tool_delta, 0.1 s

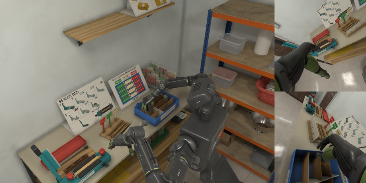R 37 1245 1412, -9 99 -6, -91 -11 -41, 13, tips 15 33 124, 24 61 126, 7 61 125, -10 40 66, -21 40 59. L -110 1017 850, 0 100 0, 82 0 -58, 96, tips 15 12 123, 21 -106 124, 4 -106 125, -13 -107 122, -28 -104 102. Base. Camera 1361, -2 60 80, 100 4 0

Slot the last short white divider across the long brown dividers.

R515533504500498518501t500500500i500501499m500500500r500500500l499500499 L500500500 B500500500
